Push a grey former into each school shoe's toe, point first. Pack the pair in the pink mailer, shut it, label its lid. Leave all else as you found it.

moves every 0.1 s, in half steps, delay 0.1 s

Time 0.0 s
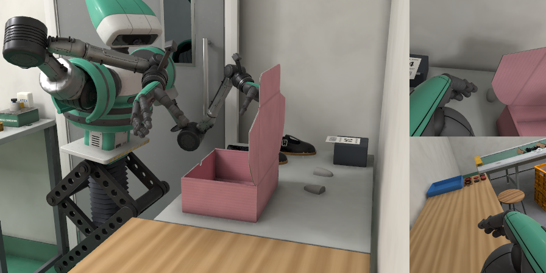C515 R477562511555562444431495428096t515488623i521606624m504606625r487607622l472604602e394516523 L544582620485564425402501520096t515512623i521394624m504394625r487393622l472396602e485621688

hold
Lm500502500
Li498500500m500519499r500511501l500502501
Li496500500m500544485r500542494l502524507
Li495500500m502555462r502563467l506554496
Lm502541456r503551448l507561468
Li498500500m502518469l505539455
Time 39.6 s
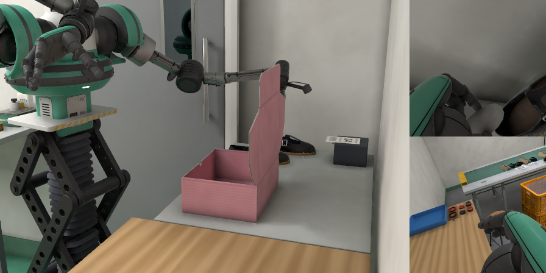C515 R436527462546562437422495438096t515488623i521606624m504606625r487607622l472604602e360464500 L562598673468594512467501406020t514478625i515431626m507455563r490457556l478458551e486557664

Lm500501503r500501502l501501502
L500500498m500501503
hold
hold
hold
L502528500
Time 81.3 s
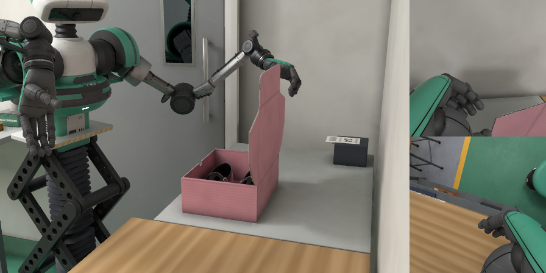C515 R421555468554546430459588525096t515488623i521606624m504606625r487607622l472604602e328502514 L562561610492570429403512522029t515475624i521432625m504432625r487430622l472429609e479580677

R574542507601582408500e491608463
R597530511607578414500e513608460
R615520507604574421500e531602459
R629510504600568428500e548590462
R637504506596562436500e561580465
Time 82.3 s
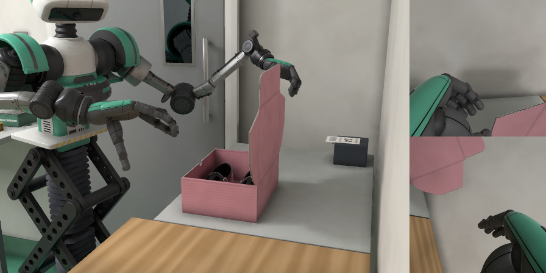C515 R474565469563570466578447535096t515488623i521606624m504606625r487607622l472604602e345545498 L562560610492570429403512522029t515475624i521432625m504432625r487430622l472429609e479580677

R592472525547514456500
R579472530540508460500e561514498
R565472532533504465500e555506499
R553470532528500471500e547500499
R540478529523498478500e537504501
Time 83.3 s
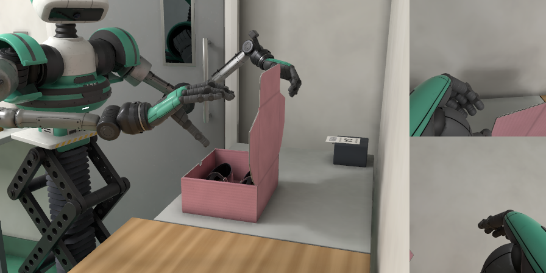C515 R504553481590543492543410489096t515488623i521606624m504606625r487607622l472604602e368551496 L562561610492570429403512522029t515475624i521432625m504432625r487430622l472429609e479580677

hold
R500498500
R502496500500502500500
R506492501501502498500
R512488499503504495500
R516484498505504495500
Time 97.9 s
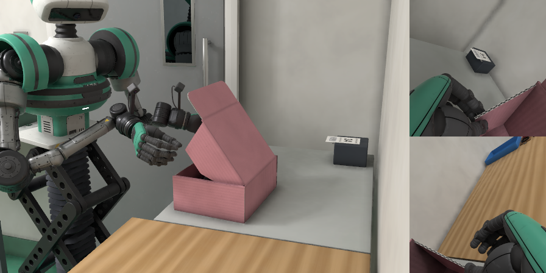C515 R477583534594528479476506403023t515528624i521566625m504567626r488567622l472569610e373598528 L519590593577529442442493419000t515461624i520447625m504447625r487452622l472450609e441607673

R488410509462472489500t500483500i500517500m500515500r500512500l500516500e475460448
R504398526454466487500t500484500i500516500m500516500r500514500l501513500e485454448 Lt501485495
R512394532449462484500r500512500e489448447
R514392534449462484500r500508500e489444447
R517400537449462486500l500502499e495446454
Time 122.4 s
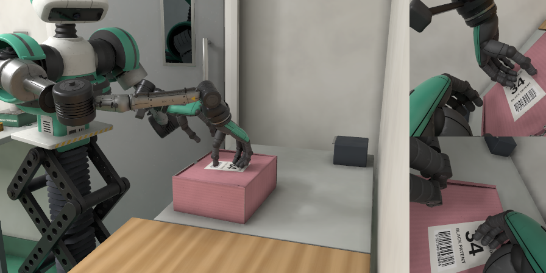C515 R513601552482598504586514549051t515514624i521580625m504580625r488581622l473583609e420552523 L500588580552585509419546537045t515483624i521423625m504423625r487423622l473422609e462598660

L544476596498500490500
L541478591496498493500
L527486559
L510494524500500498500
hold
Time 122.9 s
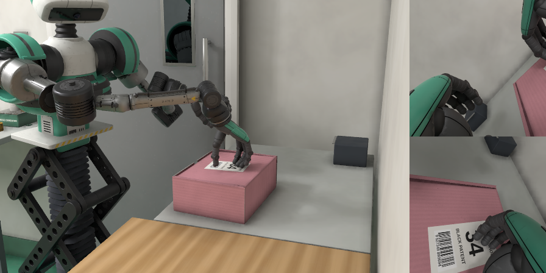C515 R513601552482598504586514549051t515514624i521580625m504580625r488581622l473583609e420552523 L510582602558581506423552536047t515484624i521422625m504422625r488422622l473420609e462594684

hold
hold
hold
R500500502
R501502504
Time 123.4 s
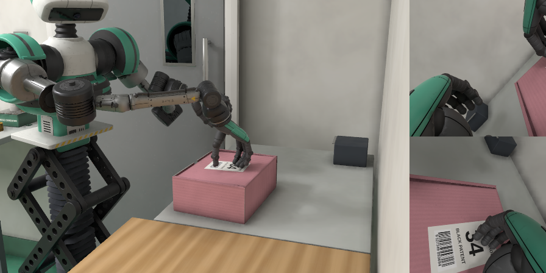C515 R513601552482598504586514549051t515514624i521580625m504580625r488581622l473583609e420552523 L510582602558581506423553536047t515484624i521422625m504422625r488422622l473420609e462594685

R502504510
R501504520498500500500
R497504532498502500500m501502501
R486506534498506500500m501503501
R472506529500510500500
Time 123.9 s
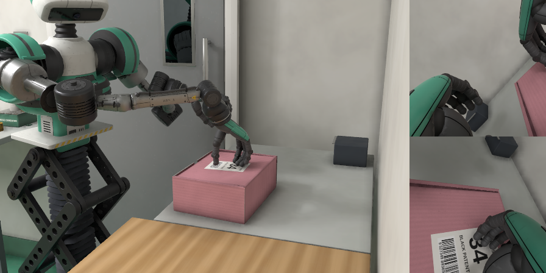C515 R514602556482598503587514548051t515514624i521580625m504578625r488581622l473583609e421552524 L510582602558581506423553536047t515484624i521422625m504422625r488422622l473420609e462594685

R462506523500514502500
R460506520500514502500m500503501
R458506521500514502500
R458506521500514502500
R461508518500514502500m500501501
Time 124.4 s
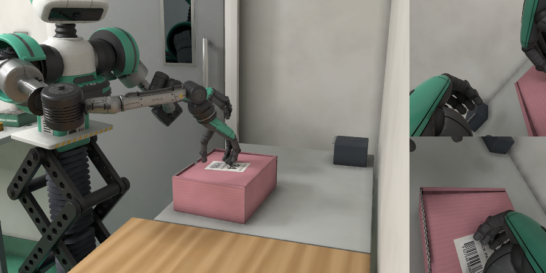C515 R505602562484598505592513537052t515514624i521580625m504581625r488581622l473583609e415554518 L510582602558581506423553536047t515484624i521422625m504422625r488422622l473420609e462594685

R463508509500512502500
R469506489500508502500
R475506471m500500501
R480506462m500499501
R489506462501498504500m499499501
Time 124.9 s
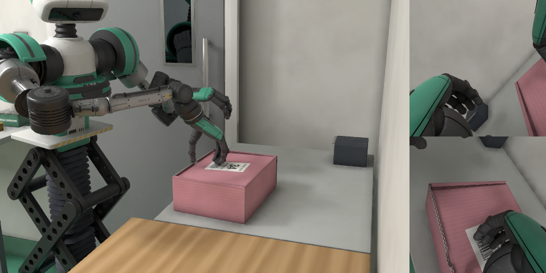C515 R498602561485599507594513531053t515513624i521580625m505582625r488581622l473583609e408554512 L510582602558581506423553536047t515484624i521422625m504422625r488422622l473420609e462594685

R506506464501494504500m499499501
R521504468499490502500m499499501
R533504474499486502500
R539504476499486502500
R541504476500486502500m499504501
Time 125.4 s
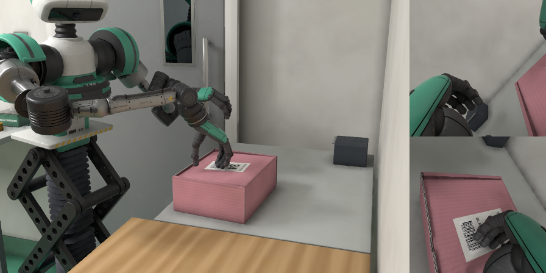C515 R501602554483598506591514538050t515513624i521580625m504576625r488581622l473583609e408554512 L510582602558581506423553536047t515484624i521422625m504422625r488422622l473420609e462594685

R539504476500486500500m499506501
R539504476500484500500m499507501
R538504478498486500500m499507501
R525506486m499508501
R511506493
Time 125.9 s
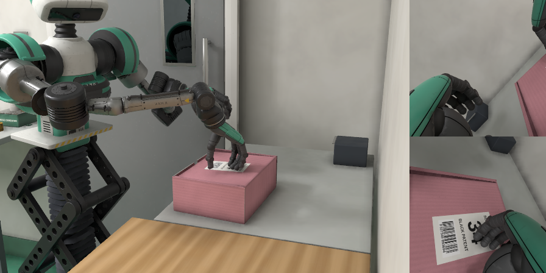C515 R511602548482598503586514549050t515513624i521580625m504578625r488581622l473583609e417554520 L510582602558581506423553536047t515484624i521422625m504422625r488422622l473420609e462594685

R501506496500498500500m499508502
Rr499501500
Rm499508502
hold
R499490496499502502500m500508502 Lt500505500i500495500m500495500r500495500l500495500
R496460491 Lt500511500i500490500m500490500r500489500l500489499
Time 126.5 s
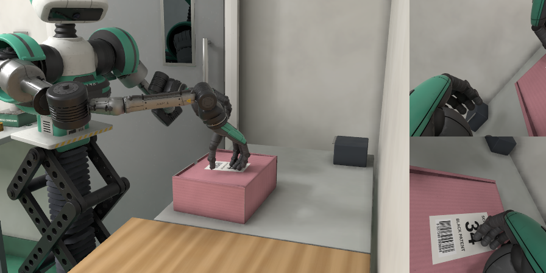C515 R511602548483598503586513550051t515513624i521580625m504579625r487581622l473583609e417553521 L510582602558581506423553536047t515484624i521422625m504422625r488422622l473420609e462594685

R483438479500506502500t500495500i500505500m500510500r500505500l500505500 Lt500515500i500486500m500486500r500485500l500486498
R463434468500510502500t500489500i500511500m500507498r500510500l500509499
R445442458500514502500t500485500i500515500m500509498r501514500l500511498
R435448452500518502500m501505499e436480441 Li500498500
R432450449500520502500 Le504496501
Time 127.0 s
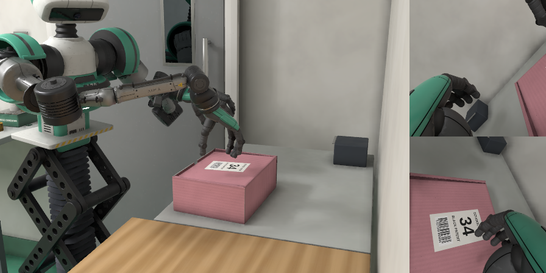C515 R505589542482598504589515544073t515504624i521591625m503593625r487591622l473592608e411549513 L510582602558581506423553536077t515499625i521408625m504407625r487406622l472405607e462594685

R430452447500520502500r500502500l500503499
R430452449500518500500
R430452449500518500500
R445460460500514502500
R470478478500508502500
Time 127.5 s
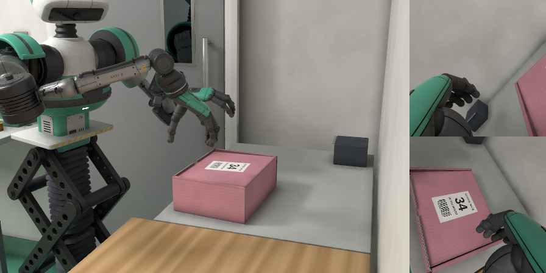C515 R487577530483598507595514528083t515498624i521596625m504596625r488597622l472597606e393545501 L510582602558581506423553536078t515500624i521407625m504407625r488406622l473405607e463593685

hold
hold
hold
hold
hold
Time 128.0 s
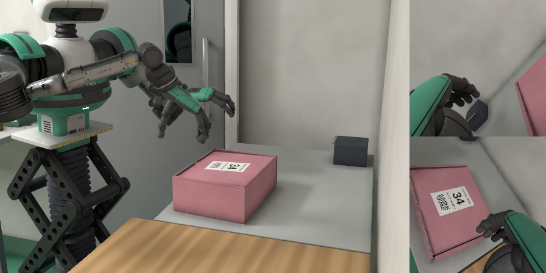C515 R483575527483598508596515525083t515498624i521596625m504596625r488597622l472597606e389544499 L510582602558581506423553536078t515500624i521407625m504407625r488406622l473405607e463593685

hold
hold
hold
R500500500
hold
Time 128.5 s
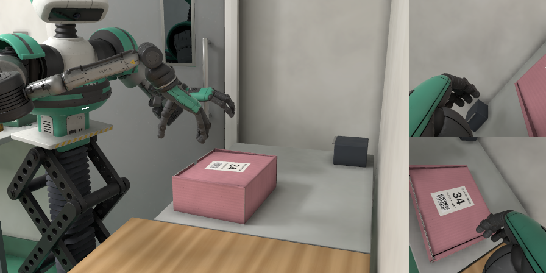C515 R483575527483598508596515525083t515498624i521596625m504596625r488597622l472597606e389544500 L510582602558581506423553536078t515500624i521407625m504407625r487406622l473405607e463593685

hold
hold
hold
hold
hold
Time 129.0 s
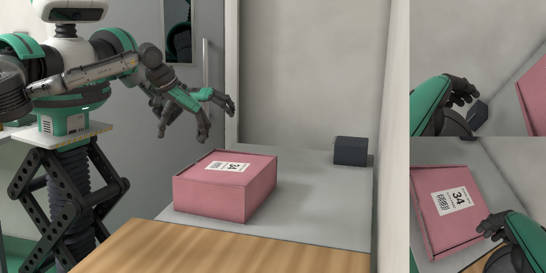C515 R483575527483598508596515525083t515498624i521596625m504596625r488597622l472597606e389544500 L510582602558581506423553536078t515500624i521407625m504407625r488406622l473405607e463593685

done
